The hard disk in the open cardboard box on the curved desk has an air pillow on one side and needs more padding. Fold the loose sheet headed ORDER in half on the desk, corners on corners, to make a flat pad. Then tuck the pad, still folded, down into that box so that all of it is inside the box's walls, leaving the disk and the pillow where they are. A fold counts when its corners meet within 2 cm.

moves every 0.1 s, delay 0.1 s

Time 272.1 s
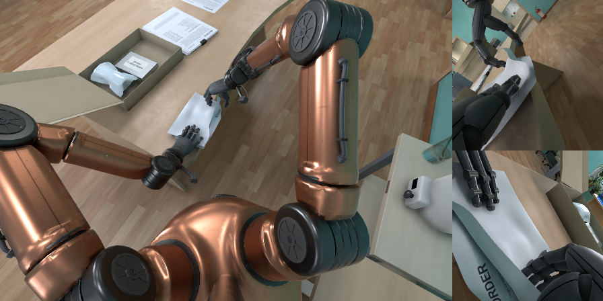C564 R488657374500600500401500514044t513511605i518568605m503567605r489568602e537556327 L465670331505597523476524406025t547413562i523380581m503371585r486379582e399579293

R491499499 L507505498497491500500m501513512
R494500495 L507505498496492501500i499500500
R497500494 L505505497496495501500e508506507
Lm502513513
Li500500501
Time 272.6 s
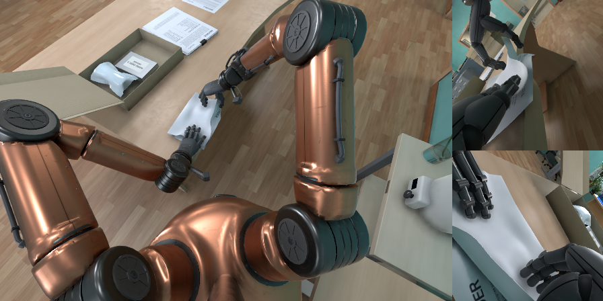C564 R484657373500600500401500514044t513511605i518568606m503567605r489568602e535555327 L468671331502597524490524404025t547413562i522380581m502371585r486379582e404583298

Lm503514514
Li500500501
L500504499496500500500m504515514
hold
Li501500500
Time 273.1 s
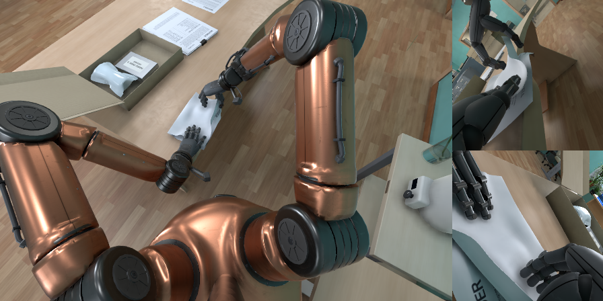C564 R484657373500600500401500514044t513511605i518568606m503567605r489568602e535555327 L468671331502597524490524403025t547413562i522379581m502370585r486379582e404583298

Lm504515513
R500504500 L501505498
R500509500
R497507501 Li499500500
R493503502 L501504498496502501500
R491501503 L501503497m504515514
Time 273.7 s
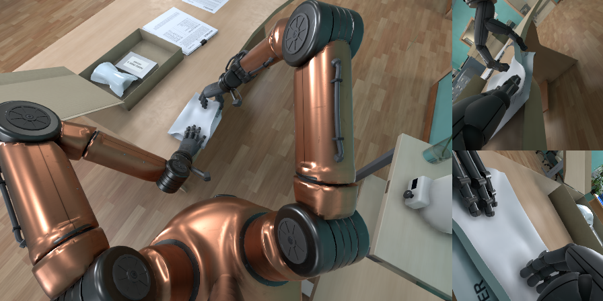C564 R484659373500600500401500514044t513511605i518567606m503567605r489568602e535557328 L468671331502597524491524403025t547413562i523379581m503371585r486379582e404584298

R491501503 L502503498496502500500
R490500502 L502503498496503500500i500500499m504515513
R490500502t500501499
R494497502 Li501500500
R498493501i500501499 Lm505514512
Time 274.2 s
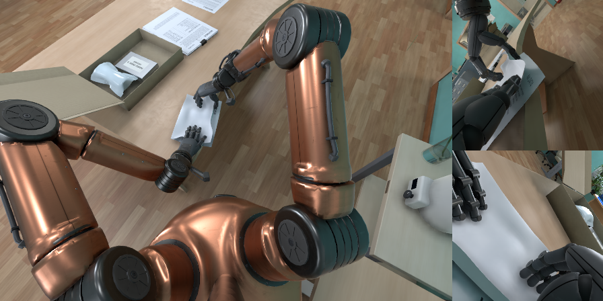C564 R479660374500600500401500514044t512510605i517567606m503567605r489568602e531558329 L469670331502597524488524404025t547413562i522380581m503372586r486379582e404582298

R504494499 Li500500501
R510498497i500501500e511497499 Lm505513512
R513499497 Lm504513512
R513500497 Li500499498
R513500497i500499500
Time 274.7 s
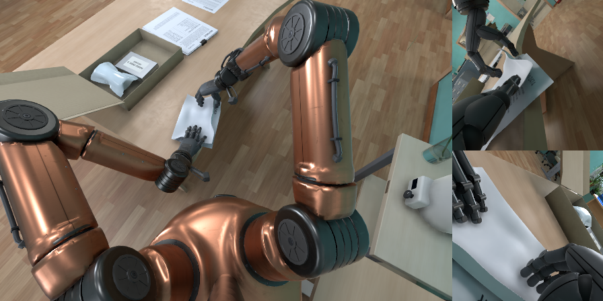C564 R481658374500600500401500514044t512512604i518568605m503567605r489568602e534556328 L469670331503597524488524404025t547413562i522379581m504372586r486379582e404582298

R513500496 L501504498m503513512
R509500497 Li500499499
R503501499
hold
Li500499498m502513511
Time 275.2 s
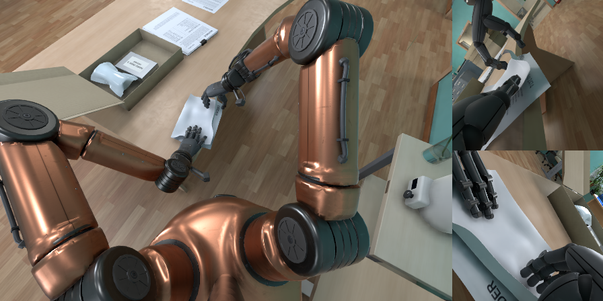C564 R487658372500600500401500514044t512512604i518568605m503567605r489568602e537555327 L469670331503597524488524404025t547413562i522380582m505372586r486379582e404582298

hold
R500502500
R502505500 Li500499499m502512511
R502506500 L500503498
R498504501 L498503498m501512512
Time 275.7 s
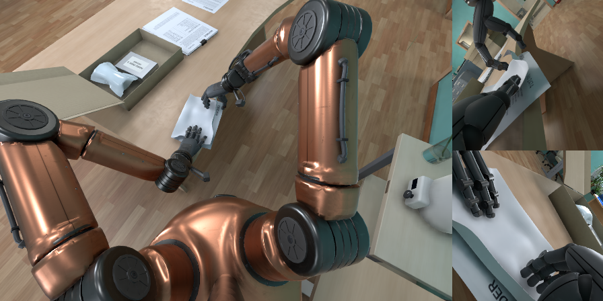C564 R487659372500600500401500514043t512512604i518568605m503568605r489568602e537556327 L469670331503597524488524404024t547413562i522380583m505372586r486379582e404582298

R494501501 L496504499i500499498
R493500501 L495504499
R493500502 L495503500
R493500502 L494504500i500499499m498512511
R495498501i500501500 L495504499i500498498m496512511
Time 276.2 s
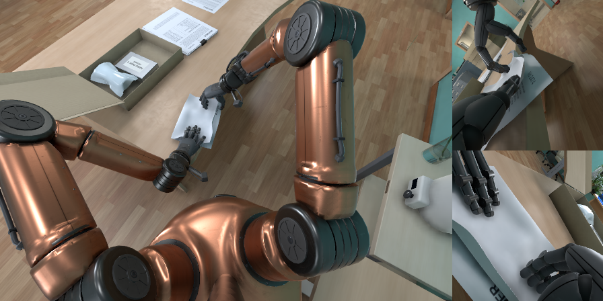C564 R484660373500600500401500514043t512512604i517567605m503567605r489568602e535557328 L467670331503597524487524404024t547413562i522380583m508372586r486379582e403581297

R498494500 L496504499i500499498
R502492500 Li500498498m494511510
R508494501 Li500500499m494511510
R513497502 Li500501500m493511510
R515499502 Li500501501
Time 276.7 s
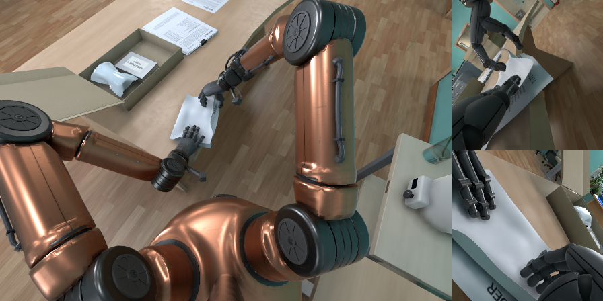C564 R485657373500600500401500514044t512512604i518568605m503567605r489568602e535555327 L467670331503597524486524404025t547413562i522379580m506372586r486379582e402581296

R515500501 Lm494511510
R513501500
R511502500
R509504500
R507505499
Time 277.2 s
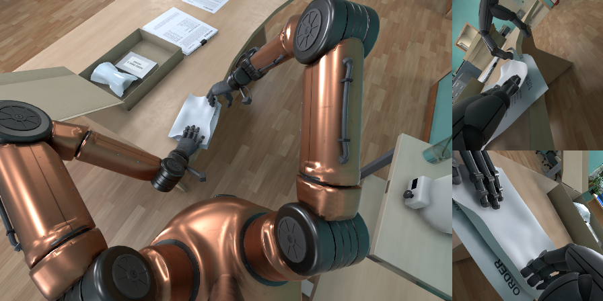C564 R492657373500600500401500514044t512512604i518568605m503567605r489568602e539555327 L467670331503597524486524404025t547413562i522380581m503372586r486379582e402581296

R505505499e507504501
R504504499 Lm497510510
hold
Lm498510510
hold
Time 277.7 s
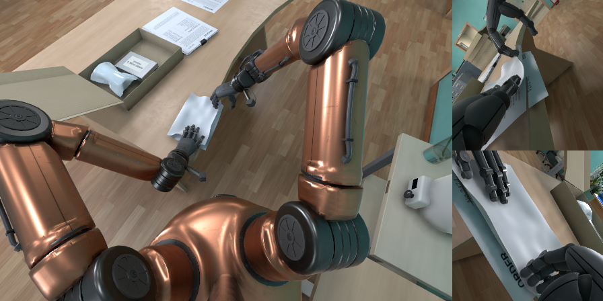C564 R495659373500600500401500514044t512512604i518568605m503568605r489568602e542556327 L466670331503597523486524404025t547413562i522380581m503371586r486379582e402581296

R500501501
L497499499497500500500m498511509
L495490499497502500500
L494481500497504500500m499509508
L494474502498507500500m500505504e493465482
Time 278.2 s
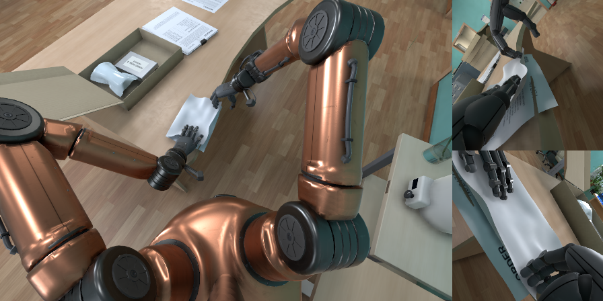C564 R495660373500600500401500514044t512512604i518568605m503568605r489568602e542556327 L465667331503598522484522404021t547413562i522380581m501379593r486379582e402577295

L494474507499510500500m502496497e492466479
L494482515499514500500m502493493e493474481
L495490521499517500500m502493493
L496494524500518500500m501495495
L498499526500518500500m500498498
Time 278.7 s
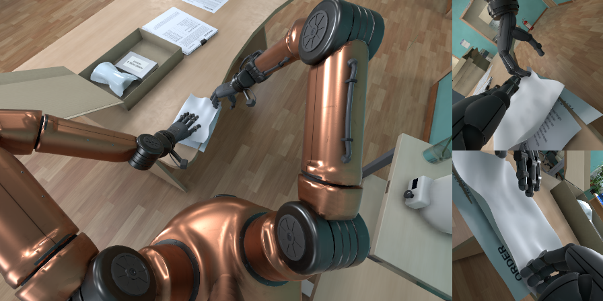C564 R495660373500600500401500514044t512512604i518568605m503568605r489568602e542556327 L462657338508598519461521410023t547413562i522380581m503374588r486379582e398563286

L503505529500518500500m500499499
L507511527500515500500m500499499
L507516519500510500500
L505518511500506500500
L503518504m500499500
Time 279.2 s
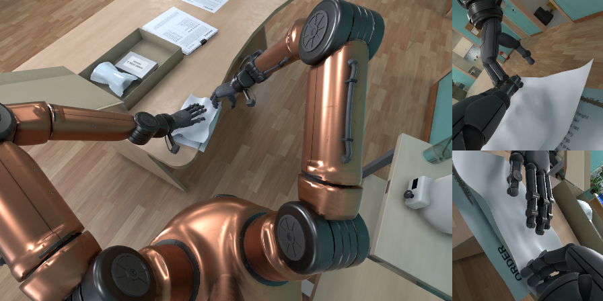C564 R495660373500600500401500514044t512512604i518568605m503568605r489568602e542556327 L464663351512598516438520424024t547413562i522380581m504372586r486379582e399569289

L501517501
L500516500500500499500
L500513500
L500507499m500501501
hold
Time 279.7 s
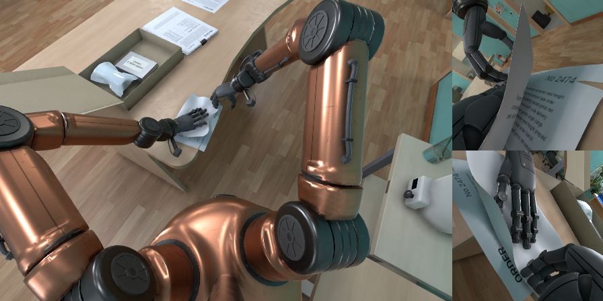C564 R495659373500600500401500514044t512512604i518568605m503567605r489568602e542556327 L465670352514598517437522425027t547413562i522379580m503369583r485377580e398578292

Lm500503504r500501502
Lm501504504
R500500499500500502500 L499502500i500502502m501505505r500502503
R500501498501500505500 L497503500
R501502497501500509500 L494503500m500505506r499503503
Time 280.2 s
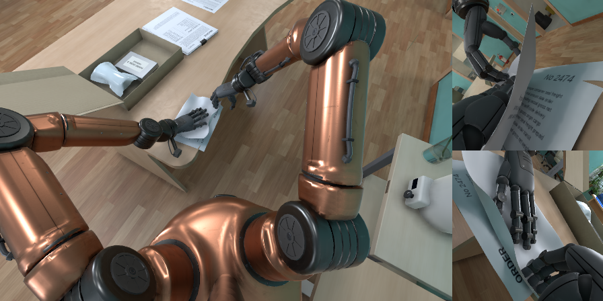C564 R495660373498600500401498514044t512512604i518568605m503567605r489568602e543556327 L465670352514597517437523425026t547413562i523379581m504369583r485377580e397579292

R501504496502500513500 L493503500m500506506
R502506496502500516500 L493503500m500506507r499503504
R504507498502500517500 Li499502502m500507507r499503504
R505509499503500518500 Lm499507508
R505511500503500518500m501499500e534537500 Lr499503503
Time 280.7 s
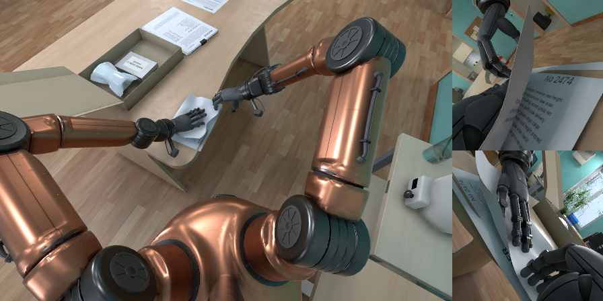C564 R495662371471596504405471513044t512512604i518568605m503569605r489568602e558565328 L463670352514597518437523426026t547413562i523379581m505370583r486377581e396580290

R504512500502500518500 Li499501503m499507508
R502514500502500518500m501497500 Lm499507508r498504504
R500516500503500518500i500499500m500495500 Lm499508509
R498517500502500517500m500494500 Li498502502
R496517500501500516500m500493500 Lm499508509
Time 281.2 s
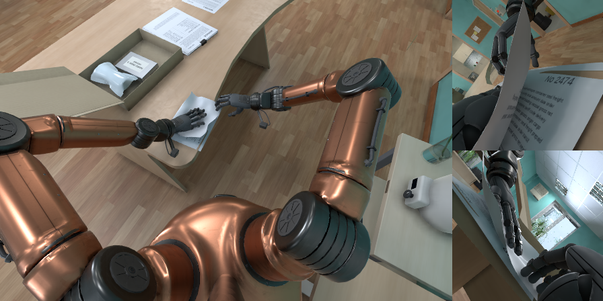C564 R495666372439578509422438511047t512512604i518569605m504572605r489568602e572586328 L463670353514597518437523426026t547413562i523379581m504370584r485378582e395580291

R494517500501500514500i500497500m500491500
R493517501501500512500m500490500 Lm499508508r500503503
R492517501501500510500m500489500
R493515500500500506500i500495501m499488500 Lm499508508
R494513500499500501500m499486500 L498505500m499508508
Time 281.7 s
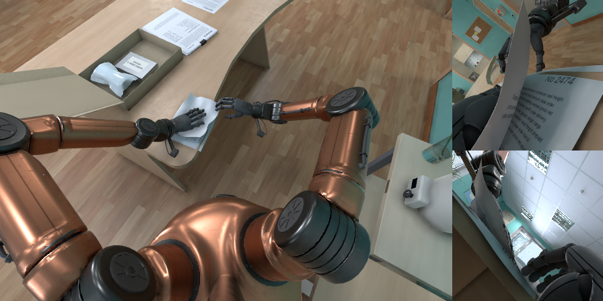C564 R493668372418556513444417507048t512512604i518570605m504574605r489570602e573605328 L463670353515597518437523426025t547413562i522380581m504371585r484379583e395580291

R494512500m499485499r501498500 Lr501502502
Ri500493500m499483498r501497500 Li500502502m499509508
Rm499482498
R494510500i500492500m499481498r500498499 Lr501501502
R496504499498501495500m499480497r500498499
R498497498498503496500i500492500m500480497 Lm499508509r501501502
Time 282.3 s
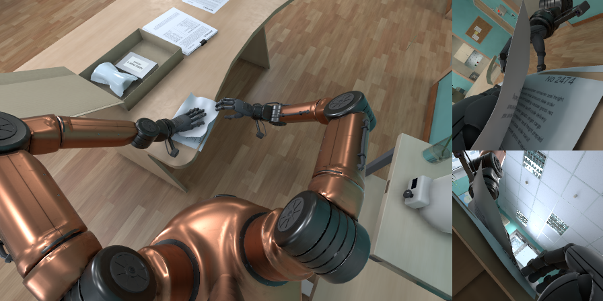C564 R493668372417554513447416507047t512512604i517569606m504573606r490568602e573608327 L463670353515597518437523426025t547413562i522380581m504371585r485379582e395580291

R502496498498504496500m500481496 L500504498
R505499497498506497500i500497499r500501501e514493492 L503504497r501501501
R506501496499507498500i500502500e515500491 L505504497r501500500
R505502495499506499500i500505500m500503501 L506503496i500501502m499509509
R503505497i500505500m500512502 L505504497497500502500r502500499
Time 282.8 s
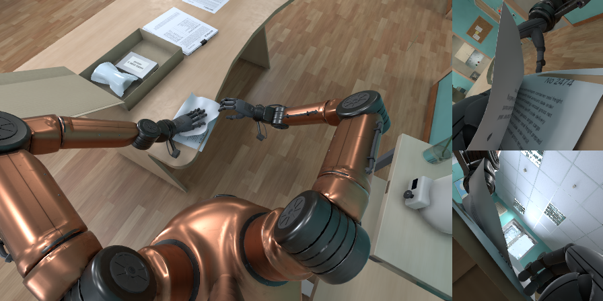C564 R494666371420557519445418513034t512512604i517562605m503554603r490568602e580605323 L464670352515597519438524425025t547413562i522380582m503371586r485379583e396580291

R501506499500501500500m500513503 Lm502509509r501500499
R499508500m500510502 L501504498i501500500m503509508r501500498
R498508501 Li501499499r501500499
R497506501m500502500 Li501499498m504508508r500500498
R496504502 Lr500499497
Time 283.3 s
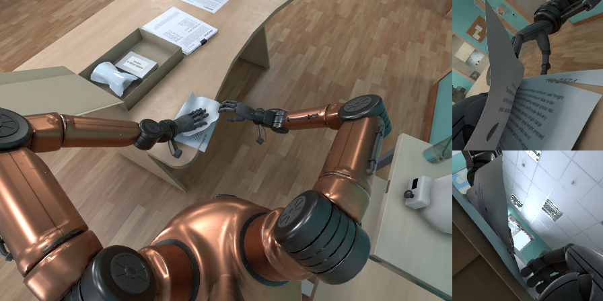C564 R495669370421557522445418516044t513512604i517569605m503567606r490568602e581607323 L465670352514597519438523425025t547413562i522380582m501372586r486379583e397579291

R496503502 Lm504508508r500498496
R497502501 Lm505508508r499498495
R498501500 Lr499497494
Li500499498m505508508r499498496
Ri501498501 Li500499498m505508508r500501501
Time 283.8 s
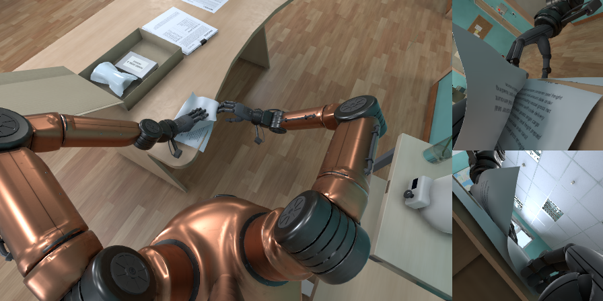C564 R494670370421557522445418516044t512511604i517568605m503568605r490568602e579608323 L465670352514597518438523425025t547413562i523380582m502371586r486377580e397579291

Li500499497m506508508r500501502
Li499499497r500502503
R500500500i500499500 Li499499496r500501503
R505498498 Li499498495r500501502
R512494496500501499500i500500499
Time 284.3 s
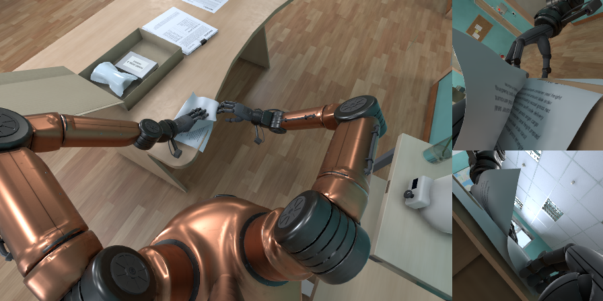C564 R494670370421557522445418516043t512511604i518567606m503568605r490568602e579608323 L465670352514597518438523425025t547413562i523379581m503371585r485378581e397579291

R514488493498502495500 Li500501502r500499499
R513484492496503490500 Li500499501m504509509r500499498
R510481491495503486500i500501500 Li500500502r499499498
R507481491495504485500 Li500502502
R506482492495504485500e508461490 Li500502502r500501501
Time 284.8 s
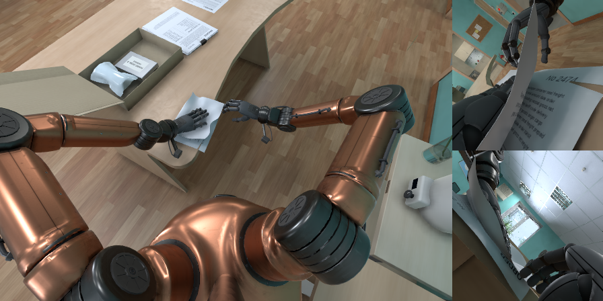C564 R500664367431569522435427522043t512511604i518567605m503568605r490568602e586594320 L465670352514597518438523425026t547413562i523377579m505371585r485378581e397579291

R506483492495503486500e505463490 Li500501501m502509510r500501501
R504489495497502491500e500476495 Lm502510510
hold
Lm501509509
Lm501510510
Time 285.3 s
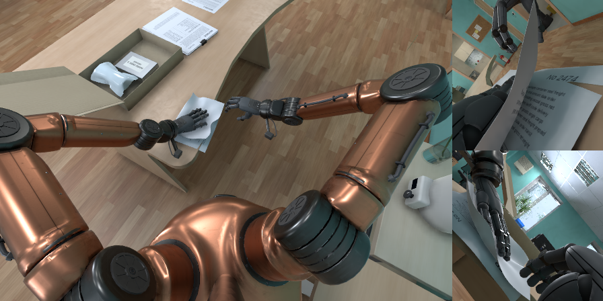C564 R503658363446582520424443529043t512511604i518567605m503568605r490568602e588579316 L465670352514597518438523425026t547413562i523379581m505371585r485378581e397579291

hold
L500502498
R500500500 L499493497496500502500m500510510
L498482496495500503500m500510509
L495473492495501504500
R499498499500500499500 L491469487495502505500m499498498
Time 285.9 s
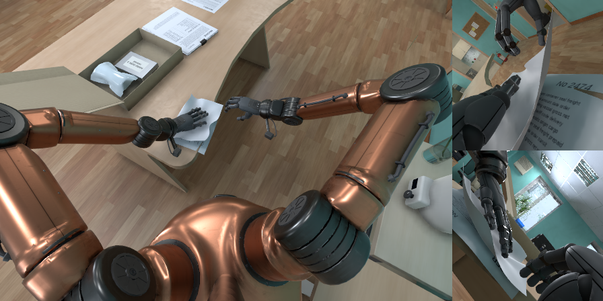C564 R503658363446582520424443529043t512511604i518567605m503568605r490568602e588579316 L465667351513598515438520424022t547413562i523379581m505378593r485378582e399573291

R495493496498500495500 L486473478494503505500m499493494
R491487493496500490500 L483481470494505505500m499493493
R487483491495500487500 L483493468496506504500m499495494
R485482490495500486500 L487503472497506503500
R484485490494500485500 L492511479498505501500
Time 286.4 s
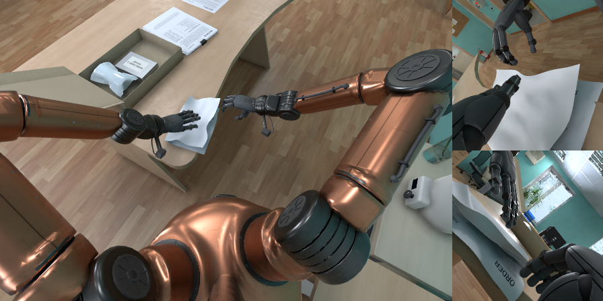C564 R500654361457589516417454532044t512511604i518567605m503568605r490568602e584570316 L457655338505600506431507428024t547413562i523379581m504373587r485378582e401554282

R482488489494500485500 L495516486499503501500
R479493488494500485500e474477505 L498518492
R478497487494500485500e462473507 L500518496
R479498488495500486500e455471505 L501518498
R481498490496500489500e460477503 L501516498
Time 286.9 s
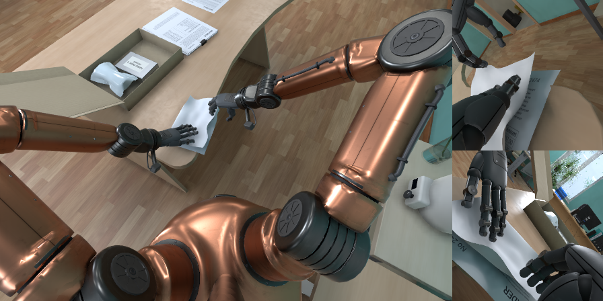C564 R491649354484599506408483535044t512511604i518567605m503568605r490568602e569555318 L455664331503600504427505431025t547413562i523379581m504372585r485378582e397559282

R489499495497500494500 L501509498
R497499499499500498500 Lm501502503
Li500501501m501503505
R500500500 Lm501504506
Lr501501502
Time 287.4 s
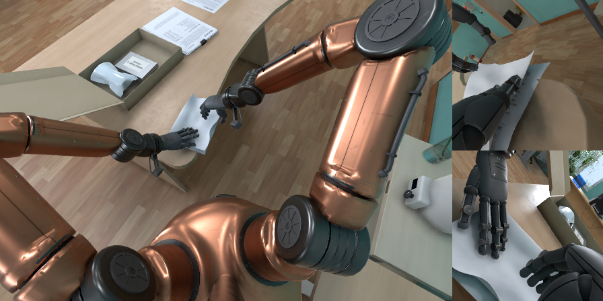C564 R486649352495600502407495536044t512511604i518567605m503568605r490568602e559549319 L455667330504600505428506431027t547413562i522379580m503368582r485378581e395563283

Li500501502m501506507
hold
R500500499 Li500502502m501507508
R500507494500499500500 Li500501500r500501501
R501515489500498500500 Lm501507508
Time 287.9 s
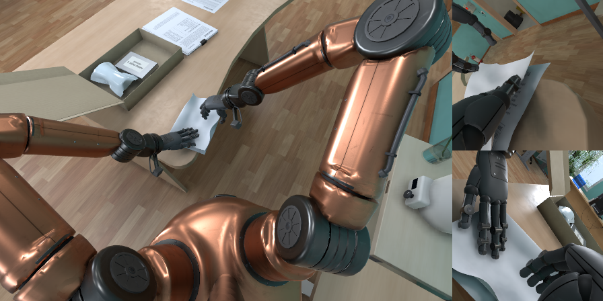C564 R486649352495600502407494536044t512511604i518567605m503568605r490568602e559548319 L455667330504600505428507431026t547413562i523379581m504369583r485378582e395564283

R502520488501498501500 L500503499498501501500i500501501m501508509
R503521489501498504500 L499503499
R504518493502498507500 L497503500i500500501m501509509
R505513496503498509500 L495503501m501509510
R504509498504497512500 L492503501m500510510
